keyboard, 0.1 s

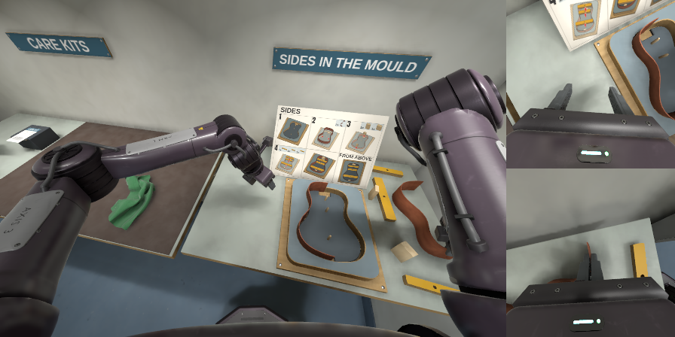R 602 578 190, 38 92 -13, -33 0 -94, 2. L 38 508 412, 31 90 31, 71 0 -71, 70. Base. Camera 1453, 0 73 68, 100 0 0

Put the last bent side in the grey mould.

R> a1 x2
